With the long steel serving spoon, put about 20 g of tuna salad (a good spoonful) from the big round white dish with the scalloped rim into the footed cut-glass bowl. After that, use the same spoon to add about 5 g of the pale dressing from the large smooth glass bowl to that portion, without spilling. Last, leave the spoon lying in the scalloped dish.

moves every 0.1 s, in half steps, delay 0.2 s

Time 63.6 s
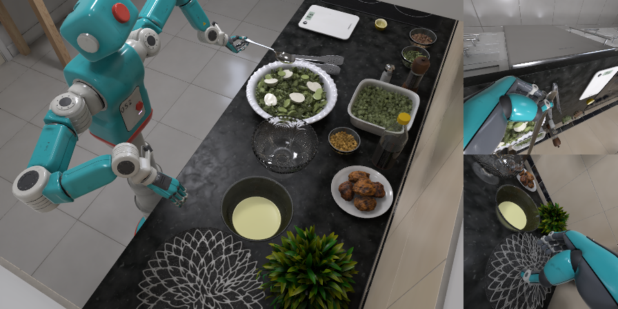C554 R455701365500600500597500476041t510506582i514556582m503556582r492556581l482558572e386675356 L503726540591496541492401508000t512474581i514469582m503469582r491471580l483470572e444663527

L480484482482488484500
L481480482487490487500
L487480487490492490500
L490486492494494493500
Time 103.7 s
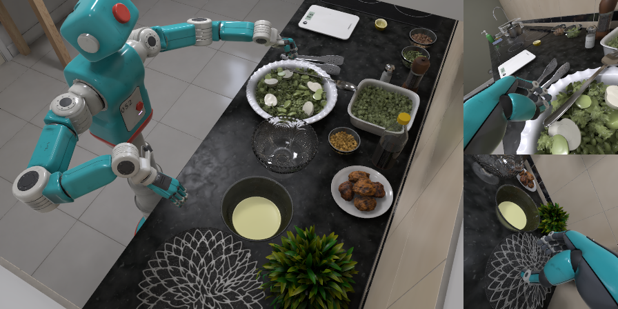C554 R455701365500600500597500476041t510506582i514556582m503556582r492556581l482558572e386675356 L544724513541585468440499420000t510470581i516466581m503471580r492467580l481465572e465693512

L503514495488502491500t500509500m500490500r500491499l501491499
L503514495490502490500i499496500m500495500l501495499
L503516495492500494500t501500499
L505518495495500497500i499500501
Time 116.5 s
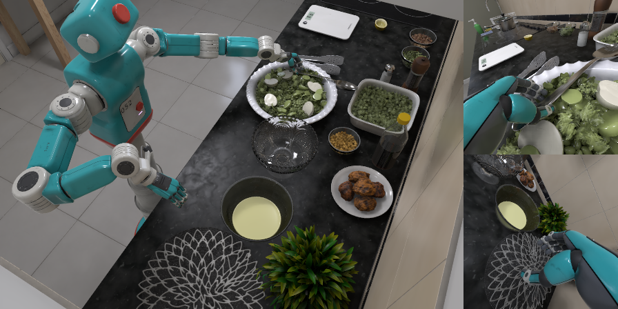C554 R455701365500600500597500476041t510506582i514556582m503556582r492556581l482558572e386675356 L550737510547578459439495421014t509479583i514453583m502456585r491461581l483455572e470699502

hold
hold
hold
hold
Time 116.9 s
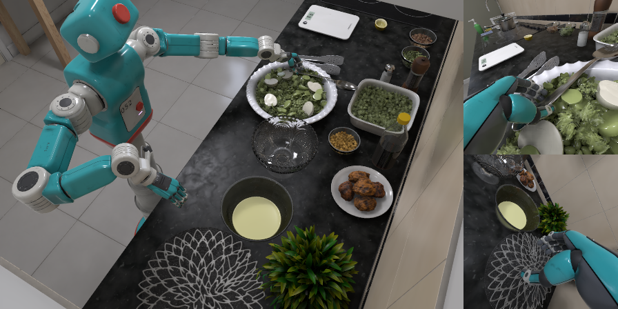C554 R455701365500600500597500476041t510506582i514556582m503556582r492556581l482558572e386675356 L550737510547578459439495421014t509479583i514453583m502456585r491461581l483455572e470699502

hold
hold
hold
hold
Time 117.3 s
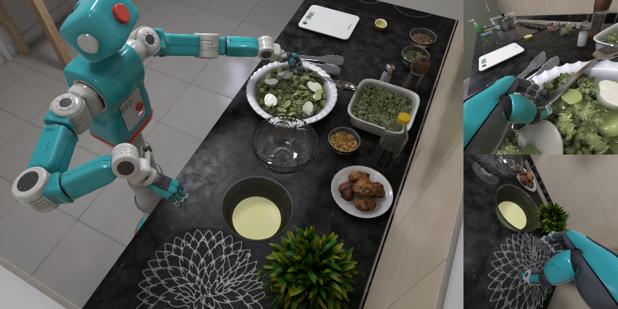C554 R455701365500600500597500476041t510506582i514556582m503556582r492556581l482558572e386675356 L550737510547578459439495421014t509479583i514453583m502456585r491461581l483455572e470699502

hold
hold
hold
hold
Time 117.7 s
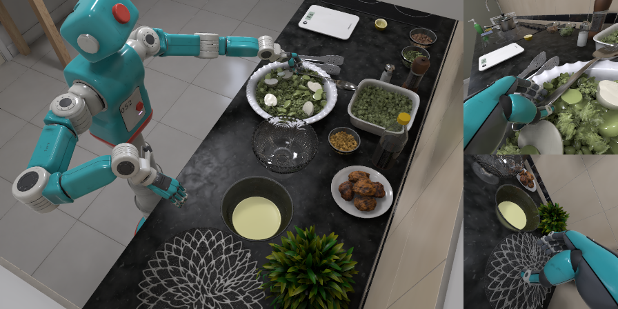C554 R455701365500600500597500476041t510506582i514556582m503556582r492556581l482558572e386675356 L550737510547578459439495421014t509479583i514453583m502456585r491461581l483455572e470699502

hold
hold
hold
hold
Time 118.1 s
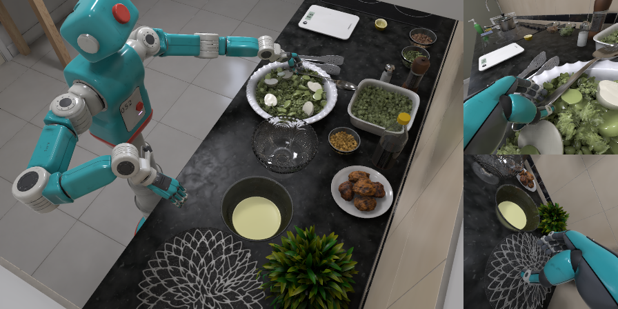C554 R455701365500600500597500476041t510506582i514556582m503556582r492556581l482558572e386675356 L550737510547578459439495421014t509479583i514453583m502456585r491461581l483455572e470699502

hold
hold
hold
hold
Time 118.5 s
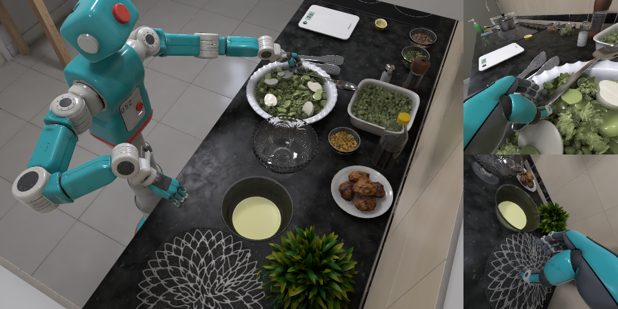C554 R455701365500600500597500476041t510506582i514556582m503556582r492556581l482558572e386675356 L550737510547578459439495421014t509479583i514453583m502456585r491461581l483455572e470699502

hold
hold
hold
hold
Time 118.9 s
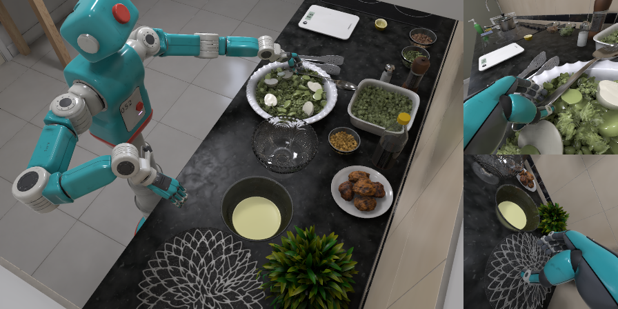C554 R455701365500600500597500476041t510506582i514556582m503556582r492556581l482558572e386675356 L550737510547578459439495421014t509479583i514453583m502456585r491461581l483455572e470699502

hold
Lt500491498
hold
Lm500503500
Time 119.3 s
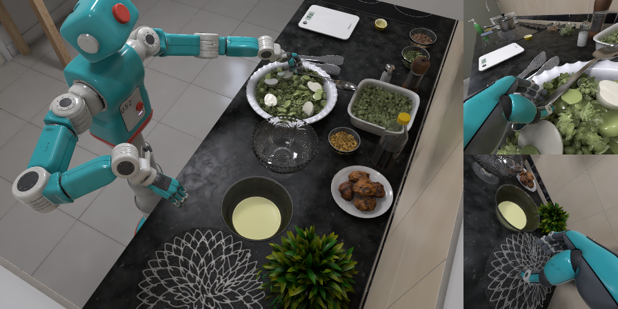C554 R455701365500600500597500476041t510506582i514556582m503556582r492556581l482558572e386675356 L550737510547578459439495421014t509479583i514453583m502456585r491461581l483455572e470699502

Lt499495499m500504499
Lt499497499
hold
hold
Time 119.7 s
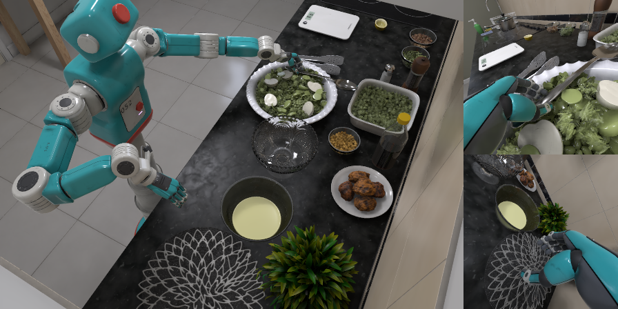C554 R455701365500600500597500476041t510506582i514556582m503556582r492556581l482558572e386675356 L550737509547578459439495421011t509476582i514453583m502456586r491462581l483455572e470699502

hold
hold
hold
hold
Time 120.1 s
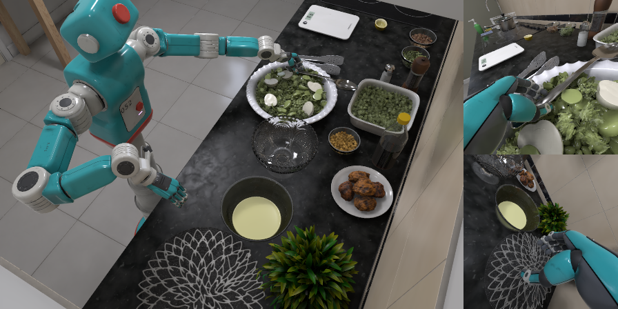C554 R455701365500600500597500476041t510506582i514556582m503556582r492556581l482558572e386675356 L550737509547578459439495421011t509476582i514453583m502456585r491462581l483455572e470699502

hold
hold
hold
hold
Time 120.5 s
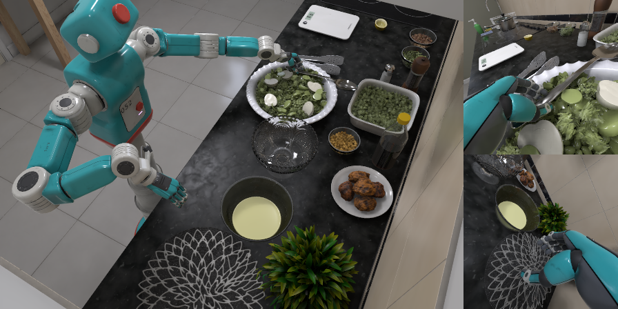C554 R455701365500600500597500476041t510506582i514556582m503556582r492556581l482558572e386675356 L550737509547578459439495421011t509476582i514453583m502456585r491462581l483455572e470699502

L494498501
L494496499
L492492500
L490486500
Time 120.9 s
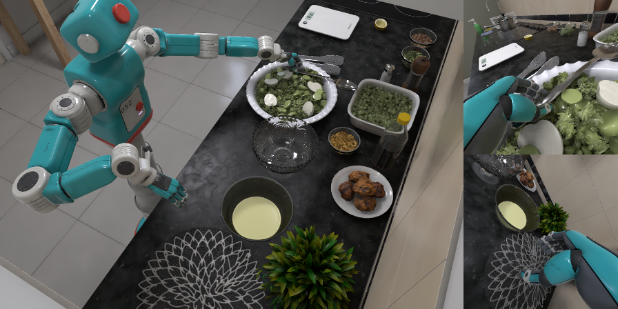C554 R455701365500600500597500476041t510506582i514556582m503556582r492556581l482558572e386675356 L550737509547578459439495421011t509476582i514453583m502456585r491462581l482455572e470699502

L490482500r500502499
L488482501r500502499
L486482503
L482484504
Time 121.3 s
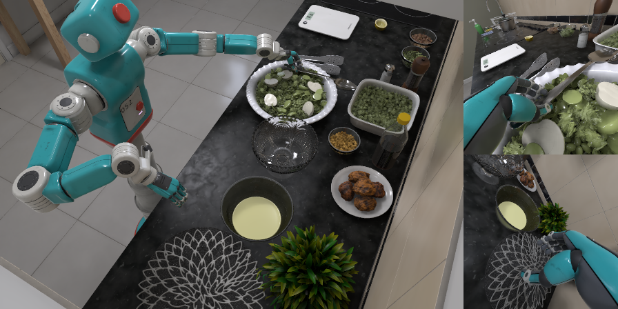C554 R455701365500600500597500476041t510506582i514556582m503556582r492556581l482558572e386675356 L549735510547578459439495421011t509476582i514453583m502457585r491463580l480454572e468699505

L481486504
L479486507
L477490507
L477492507
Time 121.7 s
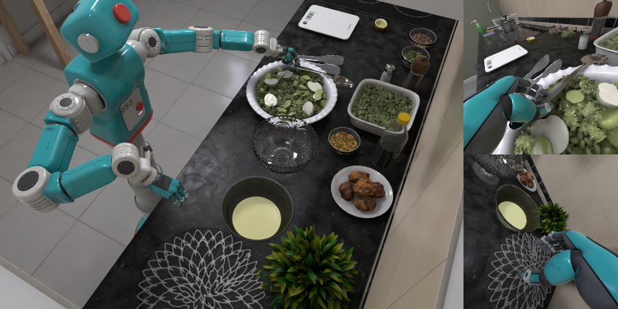C554 R455701365500600500597500476041t510506582i514556582m503556582r492556581l482558572e386675356 L546732511547578459439495421011t509475582i514453583m502457585r491464580l480454572e465698509

L475492508
L473494508
L471496509
L471496509
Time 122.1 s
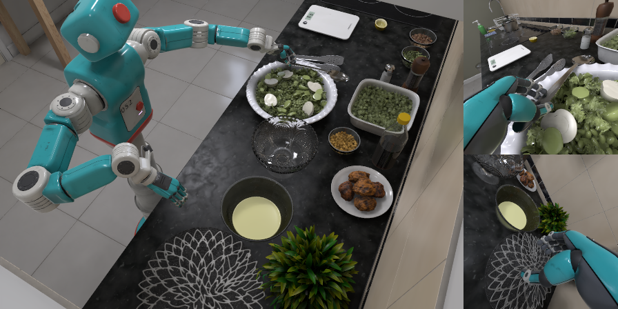C554 R455701365500600500597500476041t510506582i514556582m503556582r492556581l482558572e386675356 L542731512547578459439495421012t510475582i514451583m502457585r491464580l480454572e461697514

L472496511
L470496511
L468496513
L466496514i500504500e480472521
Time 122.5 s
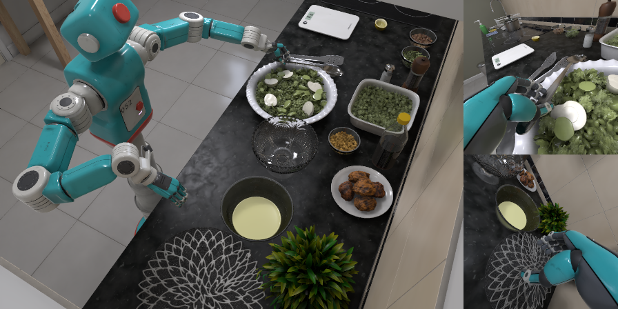C554 R455701365500600500597500476041t510506582i514556582m503556582r492556581l482558572e386675356 L537730515547578459439495421012t511476582i514451583m502457585r491464580l480454572e456694519

L466498512e482478519
L468498511500502500500i500505499e481490515
L475498508
L483496506
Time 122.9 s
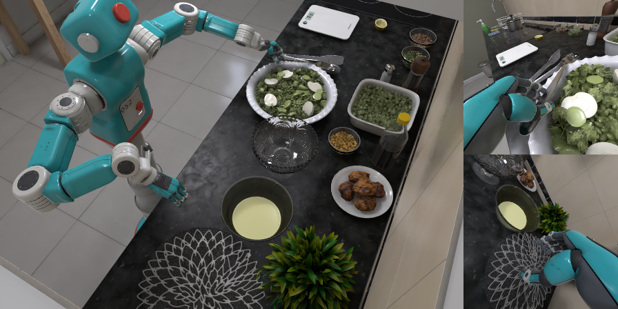C554 R455701365500600500597500476041t510506582i514556582m503556582r492556581l482558572e386675356 L531730518548578459439495421013t511476582i514450584m502457585r491464580l480454572e452689524

hold
hold
hold
L496498493500496500500
